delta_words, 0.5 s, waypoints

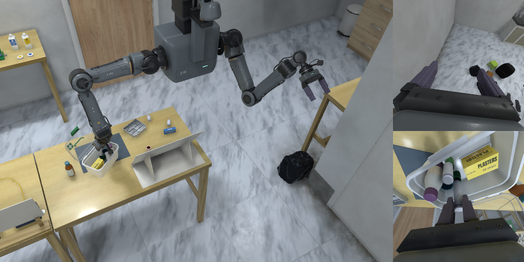R -524 1536 1238, -33 90 27, -63 0 -78, 22. L 645 1062 1219, 47 50 -73, -84 0 -54, 94. Base. Camera 2465, 2 74 67, 100 -3 0

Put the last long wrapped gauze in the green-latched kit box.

R down 7 ccw 1 tipright 1 close 4 L right 0 B500500500
